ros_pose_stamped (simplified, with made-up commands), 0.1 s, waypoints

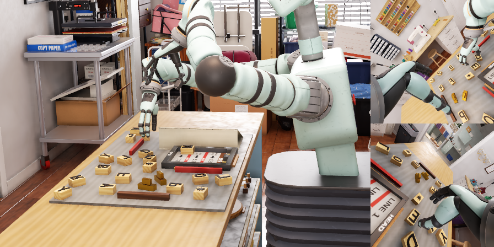R 540 46 114, 0 0 -100, 10 99 0, 53, tips 13 6 105, 18 72 105, 3 72 105. L 446 197 299, 0 0 -100, -100 0 0, 81, tips 13 10 103, 18 -89 104, 3 -90 105. Base. Camera 42 1784 617, 21 -94 -26, -98 -21 -3
right_pose: {position: {x: 0.5405, y: 0.0464, z: 0.1136}, orientation: {x: 0.052, y: 0.999, z: 0.001, w: 0.001}}
right_gripper: {position: 0.0531}
right_thumb: {thumb_x: 0.0126, thumb_y: 0.0064, thumb_z: 0.1048}
right_index: {index_x: 0.0181, index_y: 0.0722, index_z: 0.1053}
right_middle: {middle_x: 0.0035, middle_y: 0.0721, middle_z: 0.1053}
left_pose: {position: {x: 0.4461, y: 0.1970, z: 0.2988}, orientation: {x: 0.707, y: -0.707, z: 0.000, w: 0.001}}
left_gripper: {position: 0.0806}
left_thumb: {thumb_x: 0.0128, thumb_y: 0.0103, thumb_z: 0.1033}
left_index: {index_x: 0.0178, index_y: -0.0890, index_z: 0.1043}
left_middle: {middle_x: 0.0034, middle_y: -0.0895, middle_z: 0.1052}
base: {forward: 0.0000, left: 0.0000, turn_left: 0.000}

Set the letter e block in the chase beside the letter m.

right_pose: {position: {x: 0.5427, y: 0.0478, z: 0.1129}, orientation: {x: 0.058, y: 0.998, z: -0.001, w: 0.001}}
right_gripper: {position: 0.0535}
right_thumb: {thumb_x: 0.0124, thumb_y: 0.0066, thumb_z: 0.1048}
right_index: {index_x: 0.0181, index_y: 0.0723, index_z: 0.1053}
right_middle: {middle_x: 0.0035, middle_y: 0.0722, middle_z: 0.1053}
left_pose: {position: {x: 0.4465, y: 0.1972, z: 0.2986}, orientation: {x: 0.707, y: -0.707, z: 0.000, w: 0.000}}
base: {forward: 0.0003, left: 0.0003, turn_left: -0.001}
